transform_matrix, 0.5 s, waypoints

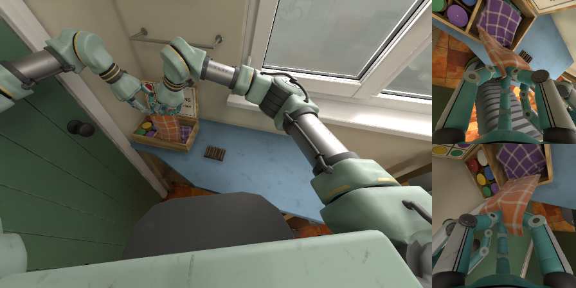R 563 143 255, 26 41 -87, -91 -20 -37, 1, tips 0 -9 144, 7 5 144, -8 1 143. L 579 206 254, 8 -35 -93, 71 -64 30, 3, tips 0 11 145, 8 -4 145, -9 -2 145. Base. Head -6 52. Camera 102 -6 618, 61 -6 -79, -10 -100 0
right matrix: 0.325 -0.909 0.261 0.563 -0.890 -0.200 0.410 0.143 -0.320 -0.366 -0.874 0.255; gripper: 0.001; thumb: 0.000 -0.009 0.144; index: 0.007 0.005 0.144; middle: -0.008 0.001 0.143
left matrix: 0.703 0.707 0.083 0.579 0.684 -0.639 -0.353 0.206 -0.196 0.304 -0.932 0.254; gripper: 0.003; thumb: 0.000 0.011 0.145; index: 0.008 -0.004 0.145; middle: -0.009 -0.002 0.145
base: 0.000 0.000 0.000
head: -0.100 0.902

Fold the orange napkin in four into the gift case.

right matrix: 0.320 -0.907 0.275 0.559 -0.893 -0.191 0.408 0.144 -0.317 -0.376 -0.871 0.243; gripper: 0.000; thumb: 0.000 0.000 0.138; index: -0.007 -0.004 0.134; middle: 0.007 -0.004 0.134
left matrix: 0.710 0.698 0.094 0.575 0.679 -0.644 -0.352 0.207 -0.185 0.314 -0.931 0.242; gripper: 0.000; thumb: 0.000 0.007 0.143; index: 0.002 -0.001 0.141; middle: -0.003 -0.001 0.141
base: 0.000 -0.001 -0.001
head: -0.098 0.899
